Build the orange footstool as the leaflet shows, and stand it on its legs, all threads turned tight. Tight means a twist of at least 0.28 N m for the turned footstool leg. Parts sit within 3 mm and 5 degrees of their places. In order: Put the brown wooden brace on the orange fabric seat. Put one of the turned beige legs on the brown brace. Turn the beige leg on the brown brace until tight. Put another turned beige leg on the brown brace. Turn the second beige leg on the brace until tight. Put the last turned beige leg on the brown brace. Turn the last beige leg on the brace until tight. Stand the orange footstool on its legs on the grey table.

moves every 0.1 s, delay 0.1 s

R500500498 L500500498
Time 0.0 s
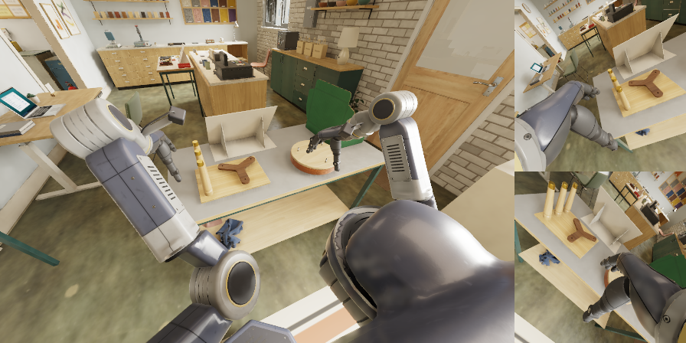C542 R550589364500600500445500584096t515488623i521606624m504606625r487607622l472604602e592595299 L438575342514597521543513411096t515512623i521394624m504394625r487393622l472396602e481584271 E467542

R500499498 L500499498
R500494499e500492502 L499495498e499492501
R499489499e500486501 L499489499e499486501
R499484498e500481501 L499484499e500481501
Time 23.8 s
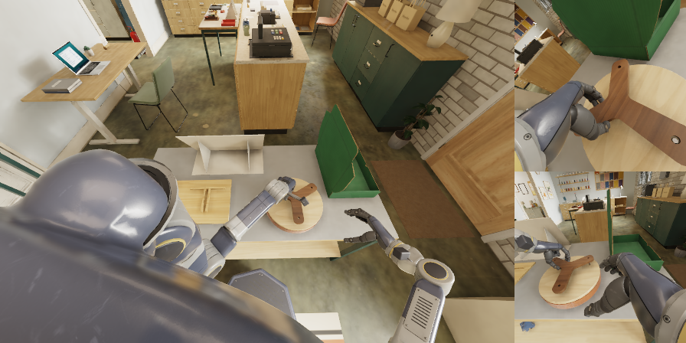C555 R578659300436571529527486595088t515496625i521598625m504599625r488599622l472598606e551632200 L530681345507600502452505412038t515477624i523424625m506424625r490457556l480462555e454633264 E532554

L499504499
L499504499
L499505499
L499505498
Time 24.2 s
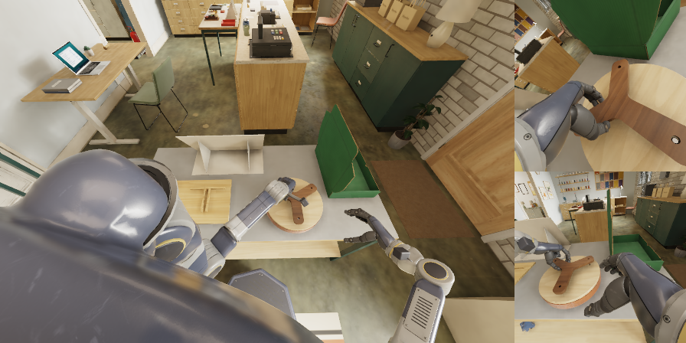C555 R578659300436571529527486595088t515496625i521598625m504599625r488599622l472598606e551632200 L530682345506600502452504412038t515477624i523424625m505424625r490457556l480462555e454633264 E532554

L499505498
L499506498
L499506499
L499506499
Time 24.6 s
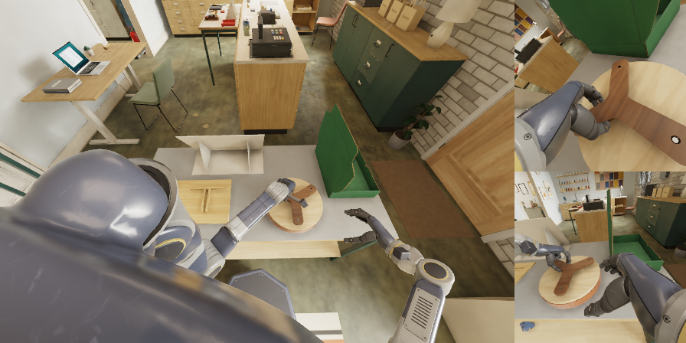C555 R578659300436571529527486595088t515496625i521598625m504599625r488599622l472598606e551632200 L530685344506600502452504412038t515477624i523424625m506424625r490457556l480462555e454633264 E532554

L499506499
L499506499
L499505499
hold
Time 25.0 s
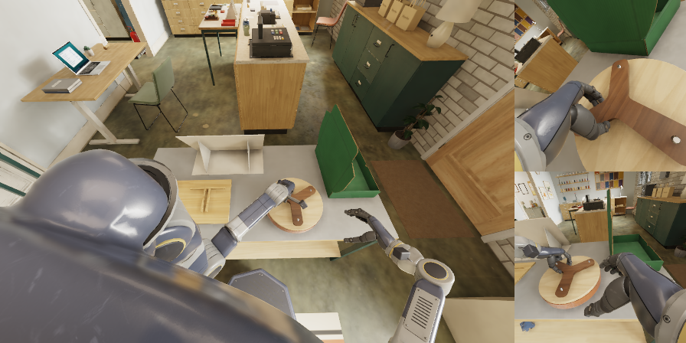C555 R578659300436571529527486595088t515496625i521598625m504599625r488599622l472598606e551632200 L530688345506600502452504412038t515477624i523424625m505424625r490457556l480462555e454633264 E532554

hold
L499502499
L499504499499500500500
L499504499498500500500
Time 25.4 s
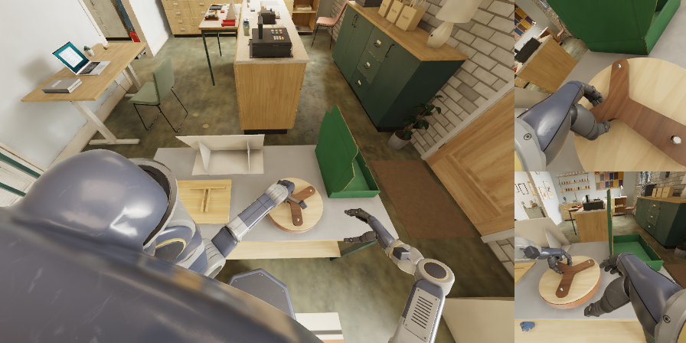C555 R578659300436571529527486595088t515496625i521598625m504599625r488599622l472598606e551632200 L530688345507600501452504412038t515477624i523425625m505424625r490457556l480462555e455633264 E532554

L498505499498500500500
L492505496
L485505492
L477505488
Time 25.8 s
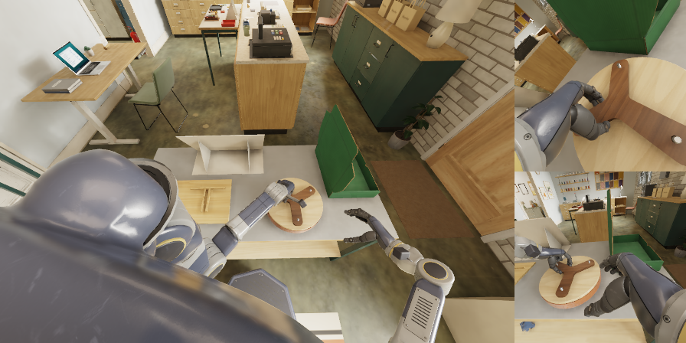C555 R578659300436571529527486595088t515496625i521598625m504599625r488599622l472598606e551632200 L528688344507600499452503412038t515477624i524424626m506424624r490457556l480462555e453633263 E532554

L471504485
L469504483
L469505484
L473505487
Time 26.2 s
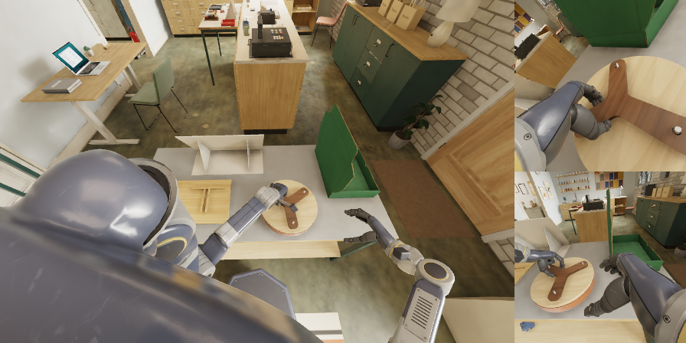C555 R577659300436571529527486595088t515496625i521598625m504599625r488599622l472598606e551632200 L518688339507600500453503412037t518476624i523423626m505424624r490457556l480462555e444632255 E532554

L479505489
L487505493
hold
hold
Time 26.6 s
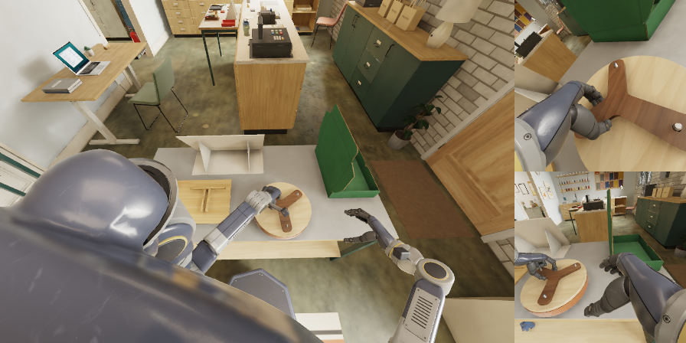C555 R578659300436571529527486595088t515496625i521598625m504599625r488599622l472598606e551632200 L513688337507600500453503412037t519476623i523423626m505424624r490457556l480462555e442631253 E532554

hold
Lt499475492i499516497m500514496l499500500
Lt499491498i500505499m500505499l499500500
Lt500501500i500499500m500499500l501500500
L495505496t500502500i500498500m500498500l501500500
